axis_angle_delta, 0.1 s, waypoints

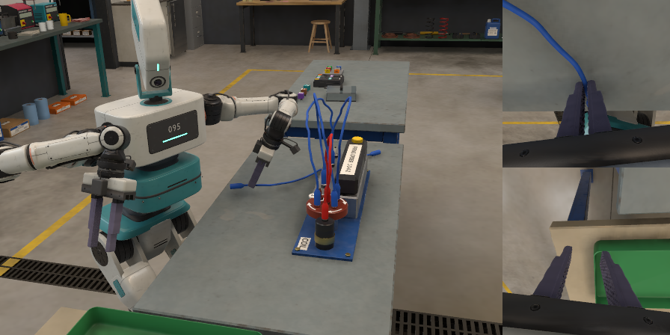R 375 -435 164, 10 -37 -93, 97 26 0, 44. L 240 251 44, -40 -13 -91, 50 -86 -10, 6. Base. Camera 1429 -1024 826, -63 67 -38, 74 67 -4

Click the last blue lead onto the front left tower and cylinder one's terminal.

right position: 0.2 -0.1 -0.1; rotation: 0.90 -0.41 -0.16 0.3
left position: 0.1 -0.1 0.0; rotation: 0.90 0.26 -0.36 0.5; gripper: 0.1
base: 0.0 0.0 0.0
